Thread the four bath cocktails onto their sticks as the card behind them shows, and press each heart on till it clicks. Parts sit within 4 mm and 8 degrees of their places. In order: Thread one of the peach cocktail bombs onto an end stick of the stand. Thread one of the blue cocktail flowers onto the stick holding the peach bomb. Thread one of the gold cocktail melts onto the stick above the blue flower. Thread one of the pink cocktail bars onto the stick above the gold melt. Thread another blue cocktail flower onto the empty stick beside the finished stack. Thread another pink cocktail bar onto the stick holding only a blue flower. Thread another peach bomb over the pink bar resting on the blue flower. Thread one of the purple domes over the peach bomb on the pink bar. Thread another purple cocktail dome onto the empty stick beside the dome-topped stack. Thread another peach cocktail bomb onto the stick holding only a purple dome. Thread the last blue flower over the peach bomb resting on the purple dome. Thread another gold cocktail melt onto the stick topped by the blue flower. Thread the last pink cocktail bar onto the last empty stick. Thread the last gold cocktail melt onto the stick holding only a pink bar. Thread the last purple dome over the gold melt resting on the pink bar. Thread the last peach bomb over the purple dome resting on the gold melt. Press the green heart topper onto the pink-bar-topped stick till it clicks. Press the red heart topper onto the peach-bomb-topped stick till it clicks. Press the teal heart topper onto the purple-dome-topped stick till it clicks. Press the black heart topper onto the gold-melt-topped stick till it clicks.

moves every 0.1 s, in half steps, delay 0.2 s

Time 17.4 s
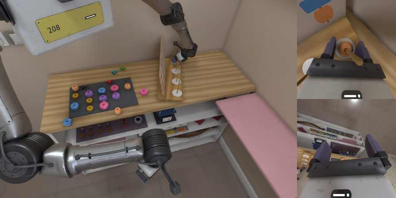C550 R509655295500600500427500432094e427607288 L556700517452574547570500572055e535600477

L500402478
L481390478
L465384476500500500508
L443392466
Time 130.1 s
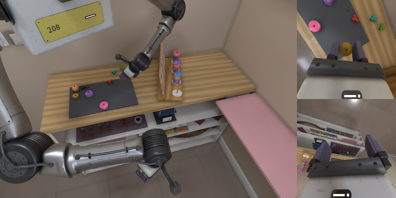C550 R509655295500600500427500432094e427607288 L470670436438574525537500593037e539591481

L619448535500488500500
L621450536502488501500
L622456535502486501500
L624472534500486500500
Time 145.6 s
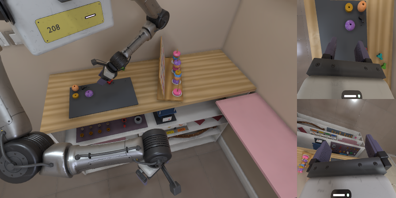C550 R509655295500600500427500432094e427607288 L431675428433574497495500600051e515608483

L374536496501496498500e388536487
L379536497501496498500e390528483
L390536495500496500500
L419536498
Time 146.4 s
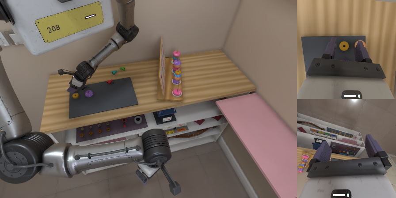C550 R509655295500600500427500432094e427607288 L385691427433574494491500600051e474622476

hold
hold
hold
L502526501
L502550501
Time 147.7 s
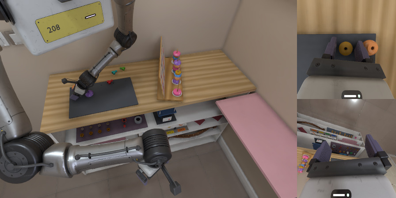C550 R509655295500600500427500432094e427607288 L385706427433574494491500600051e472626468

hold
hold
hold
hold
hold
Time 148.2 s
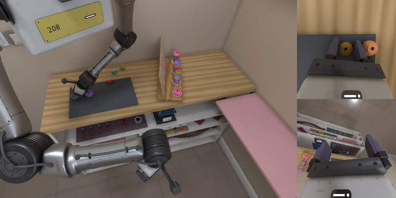C550 R509655295500600500427500432094e427607288 L385706427433574494491500600038e472626467

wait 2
L500472500
L507444500
L535428505
L568428503500502500500e570478543
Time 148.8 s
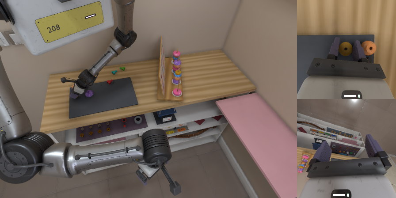C550 R509655294500600500427500432094e427607288 L385702426433574494491500600037e472626469

L600440503e596480534
L617452502500504500500e610476524
L622458506500504500500e613470519
L620460505500504500500e612462513
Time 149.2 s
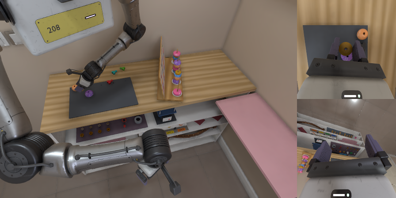C550 R509655295500600500427500432094e427607288 L401688427433574495492500600037e485621478

L623460504500504500500
L623460504
L623460504500504500500
L623460504
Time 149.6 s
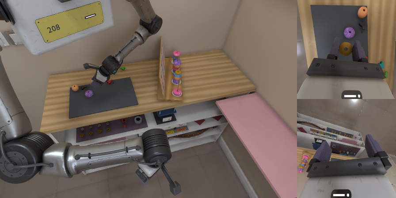C550 R509655295500600500427500432094e427607288 L426679428433575497495500600037e508613481

L621460503500504500500
L623460504500504500500
L623460504500504500500
L621462503500504500500
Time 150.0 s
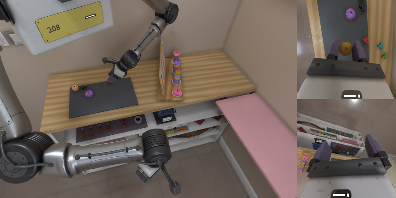C550 R509655295500600500427500432094e427607288 L452670429433575498497500600037e529599483

L621462503500504500500
L621460503
L620458505500504500500
L620460505
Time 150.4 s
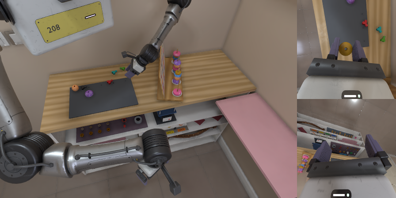C550 R509655295500600500427500432094e427607288 L478662430434575500500500600037e544580484

L621464503499504502500
L623470504
L623484504500504500500
L623504504500504500500
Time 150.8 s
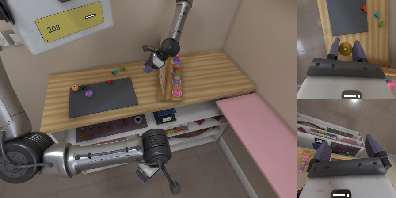C550 R509655295500600500427500432094e427607288 L504654431433574502503500600037e550563486

L619528504500504500500
L614548503500504500500
L607558503
L594558504501504498500
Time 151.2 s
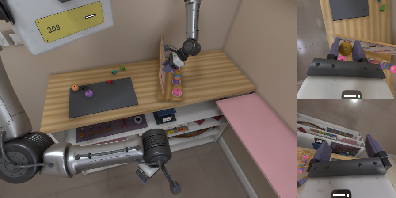C550 R509655295500600500427500432094e427607288 L530656432433574503505500600037e552559485

L568554503
L539548503e505540472
L516530501
L504512501
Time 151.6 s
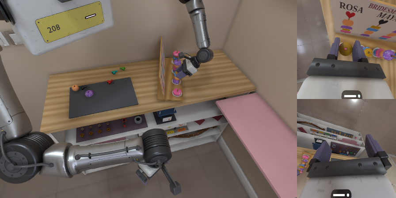C550 R509655295500600500427500432094e427607288 L548667433433574504507501600037e553571479

hold
hold
L500510500
L500518500
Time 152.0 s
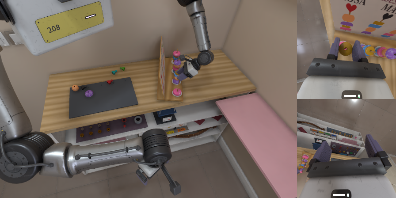C550 R509655295500600500427500432094e427607288 L549670433434575505507500600037e553573477

L498522499
L498526499
L500540500
L500556500
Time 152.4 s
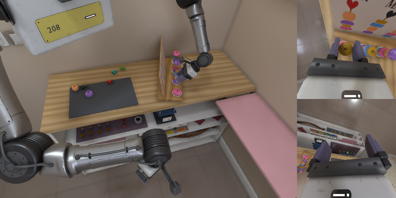C550 R509655295500600500427500432094e427607288 L549673433434575505507500600037e553576475

L498564499
L500564500
L500564500
L500562500
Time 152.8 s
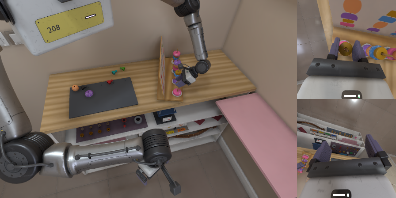C550 R509655295500600500427500432094e427607288 L549685433433574505507500600037e551584471

L500546500500500500500
L500526500500500500513
L500510500
hold
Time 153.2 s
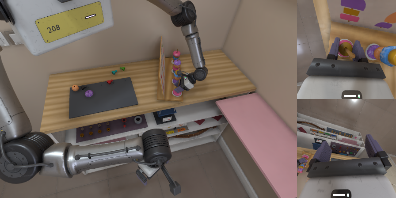C550 R509655295500600500427500432094e427607288 L549696433433574505507500600037e548594464

hold
hold
hold
hold
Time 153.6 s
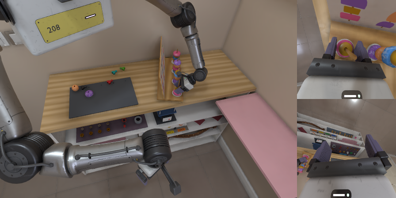C550 R509655295500600500427500432094e427607288 L549697433433574505507500600050e548595464

hold
L513474499
L521444497
L503416499
L464402500
L428400502e515406559
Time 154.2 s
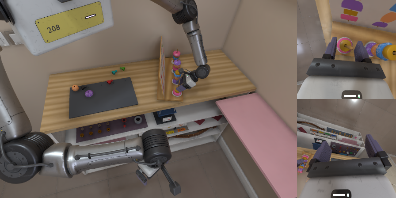C550 R509655295500600500427500432094e427607288 L552689432434575505507500600050e549591466

L412404501500500500515
L406406499
L400408502501500503500
L392420502
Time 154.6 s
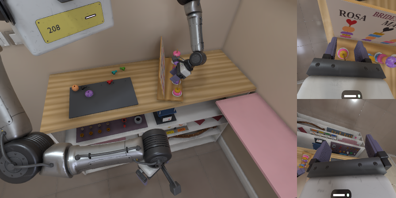C550 R509655295500600500427500432094e427607288 L537668432434575505508500600050e552573478

L385440502
L376476500
L372512500
L370534499
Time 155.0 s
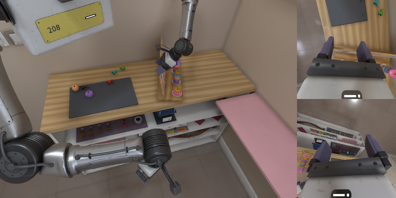C550 R509655295500600500427500432094e427607288 L514654432434575505508500600065e551560485

L374540501
L375542502
L376542500
L375544499
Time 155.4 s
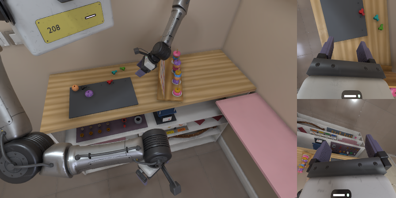C550 R509655295500600500427500432094e427607288 L487661433433574505508500600065e548570484

L374544501
L376542500
L376542500
L376544500
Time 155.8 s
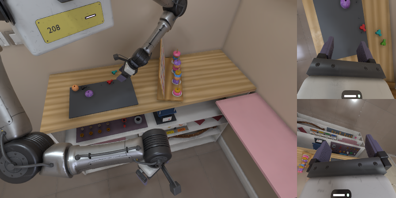C550 R509655295500600500427500432094e427607288 L460670432433574505508500600065e539590482

L375544502
L376542500
L378542501e404560485
L382540499e406552482
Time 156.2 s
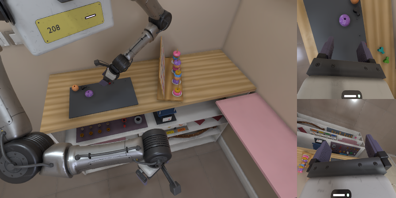C550 R509655295500600500427500432094e427607288 L434679433433574505508500600065e521607481

L392540502
L420538501
L448536501
L478524500
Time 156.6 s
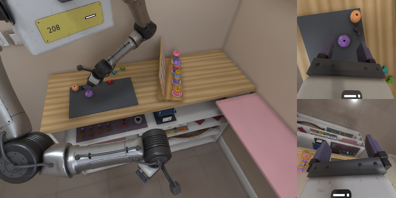C550 R509655295500600500427500432094e427607288 L409688433433574505508500600065e500619477

hold
hold
hold
hold
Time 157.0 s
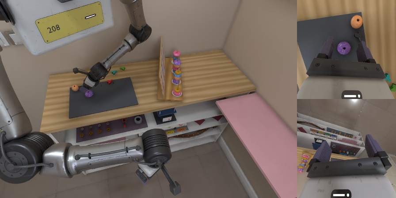C550 R509655295500600500427500432094e427607288 L405692433433574505508500600065e493621475

hold
L503524499
L503550499
L501560498
L500554500e494516469
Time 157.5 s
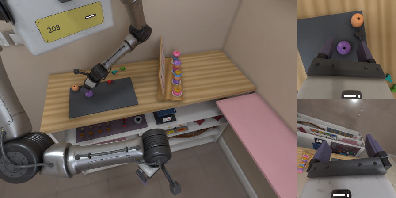C550 R509655295500600500427500432094e427607288 L405696433433574505508500600065e493622475

L500540500
L501524498
L500510500
L501504503
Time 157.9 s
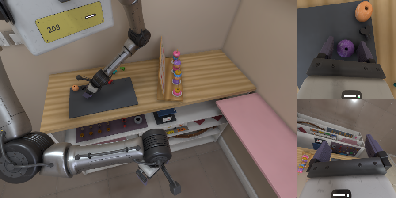C550 R509655295500600500427500432094e427607288 L405706432433574505508500600065e492625469

hold
L500500500500500500484
hold
hold
hold
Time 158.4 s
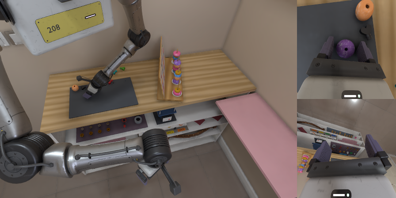C550 R509655295500600500427500432094e427607288 L405707433433574505508500600065e491626468

hold
hold
hold
L500500500500500500497
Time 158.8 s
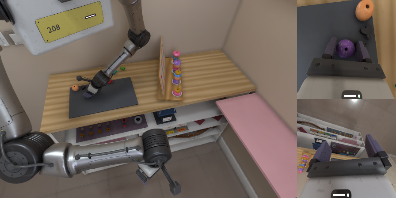C550 R509655295500600500427500432094e427607288 L405707433433574505508500600051e491626468

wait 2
L504470501
L514442500
L552432502
L589436500
L615440498e605454523
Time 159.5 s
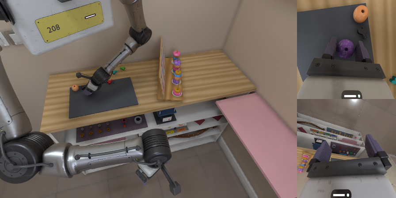C550 R509655295500600500427500432094e427607288 L407699433433574505508500600051e493623472

L621444500e608448516
L621446500e605440513
L621446500
L624446500
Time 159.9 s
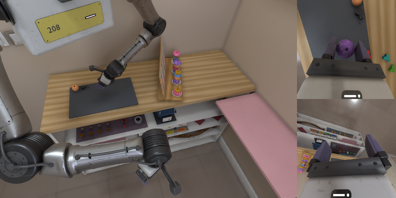C550 R509655295500600500427500432094e427607288 L431686433433575505508500600051e513614477

L624446500
L624446500
L622446499
L622446499
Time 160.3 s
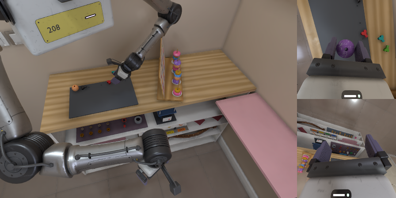C550 R509655295500600500427500432094e427607288 L457675433433574505508500600051e533598480

L624446500
L624446500
L622448499
L622450499
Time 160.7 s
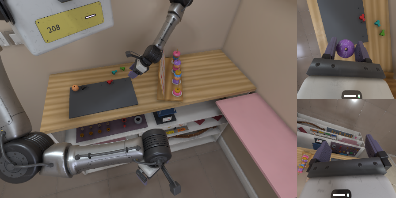C550 R509655295500600500427500432094e427607288 L483663433433574505508500600051e546578483

L624456500
L628474500
L628494500
L626522499
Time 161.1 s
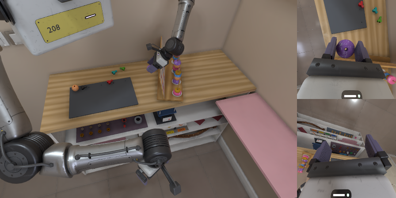C550 R509655295500600500427500432094e427607288 L509653433433574505508500600051e551561485

L621544500
L609560500
L598564499
L570560500
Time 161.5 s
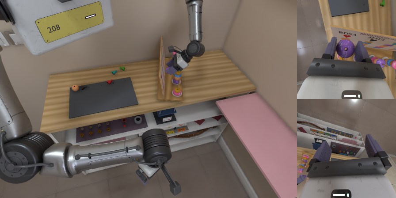C550 R509655295500600500427500432094e427607288 L536658433433574505507500600051e552561483

L542552499
L516534501
hold
hold
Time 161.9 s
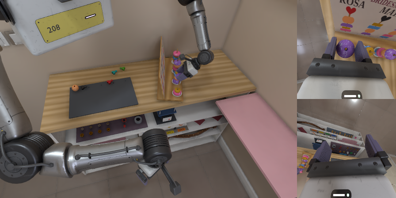C550 R509655295500600500427500432094e427607288 L549669433433574505507500600051e553572477

hold
L502508501
L503518502
L502522501
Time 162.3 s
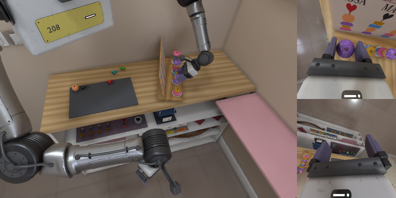C550 R509655295500600500427500432094e427607288 L549670433433574505508500600051e553574476

L500528500
L500546500e497532479
L500566500e495548468
L501576498e490558462
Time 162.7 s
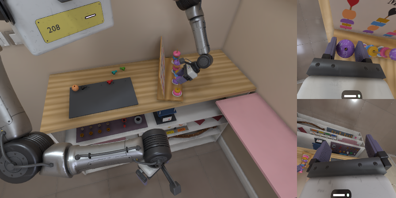C550 R509655295500600500427500432094e427607288 L550676433433574505508500600051e553577474

L500574500e486558464
L500554500
L500530500500500500513
L502512501
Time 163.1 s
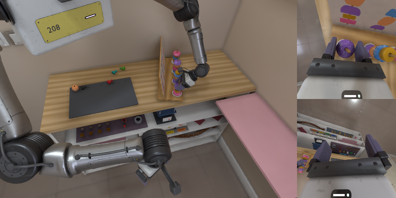C550 R509655295500600500427500432094e427607288 L550691433433574505508500600051e551589467

hold
hold
hold
hold
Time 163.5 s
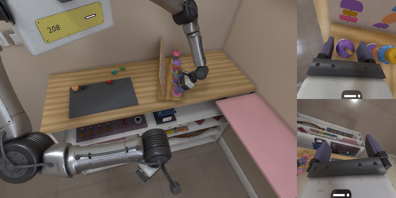C550 R509655295500600500427500432094e427607288 L550694433433574505508500600064e550592465

L513474499
L519446496
L500420500
L464408502500500500500
L431408506500500500500
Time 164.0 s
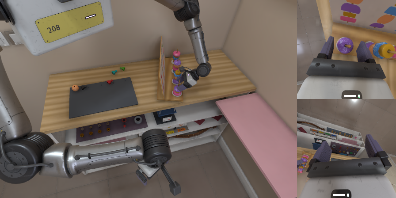C550 R509655295500600500427500432094e427607288 L552686432433574505508500600064e551588467

L413412506500500500492
L403414507
L399416506
L393428507
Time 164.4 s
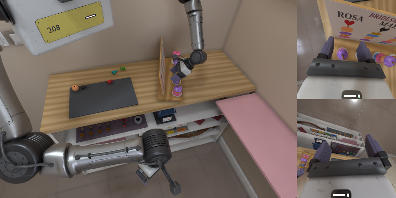C550 R509655295500600500427500432094e427607288 L537667433434575505508500600064e552571479

L386446507
L379478507
L376508508
L372524507
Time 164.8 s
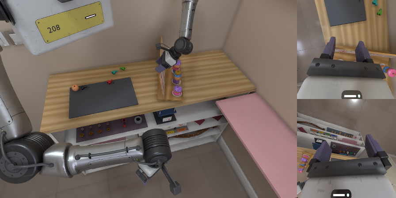C550 R509655295500600500427500432094e427607288 L514653435434575505508500600056e551558486

L373530508
L376532508
L376534508e477576491
L377534506
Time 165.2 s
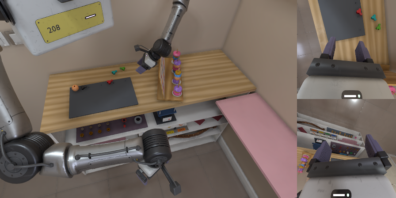C550 R509655295500600500427500432094e427607288 L488659436434575505508500600056e549566486

L377532506
L376532508
L378534509
L378534509
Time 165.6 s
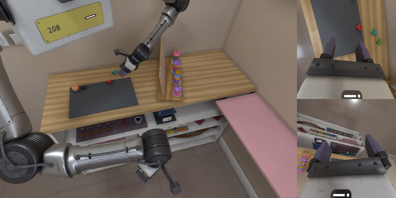C550 R509655295500600500427500432094e427607288 L461666438433574505508500600056e541584484

L378532509
L376532508
L377532506
L377532506
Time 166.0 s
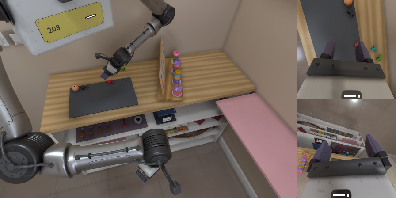C550 R509655295500600500427500432094e427607288 L435673439433574505508500600056e525601484

L379532507e399548492
L378532509e397540488
L379532507e395534487
L383530508e396526485
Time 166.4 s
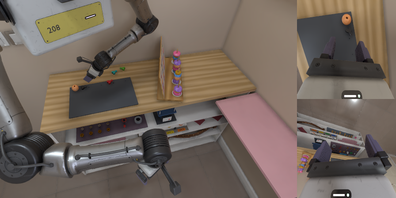C550 R509655295500600500427500432094e427607288 L409680441433574505508500600056e503613484

L395530506e405520483
L422532505e428514482
L452534503
L479522503
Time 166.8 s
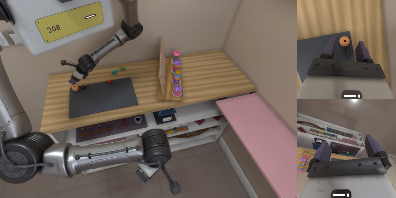C550 R509655295500600500427500432094e427607288 L385687442433574505508500600056e481619480

hold
hold
hold
hold
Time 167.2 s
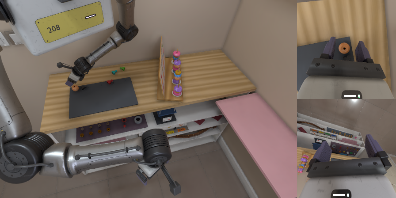C550 R509655295500600500427500432094e427607288 L380691442433574505508500600056e474621478

hold
L502526501
L502550501
L501558498
L501552498
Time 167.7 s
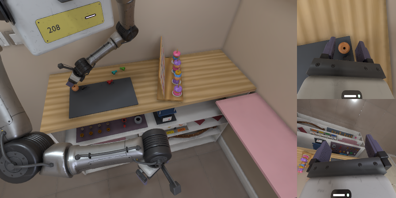C550 R509655295500600500427500432094e427607288 L381694443434575505508500600056e474621477

L502540501
L502526501
L500512500
Le505504493
